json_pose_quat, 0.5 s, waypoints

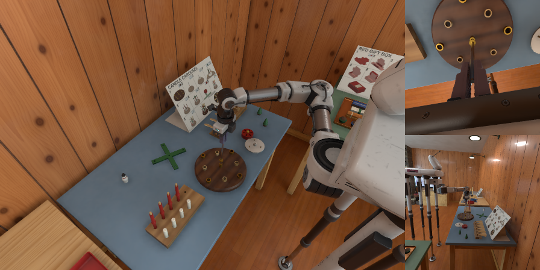R 643 -86 227, -1 0 -100, 0 -100 0, 7. Base. Camera 310 548 990, 40 -57 -72, -82 -58 0
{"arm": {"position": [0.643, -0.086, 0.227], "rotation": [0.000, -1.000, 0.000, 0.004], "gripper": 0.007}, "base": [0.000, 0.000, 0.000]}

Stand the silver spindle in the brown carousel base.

{"arm": {"position": [0.643, -0.086, 0.205], "gripper": 0.000}}
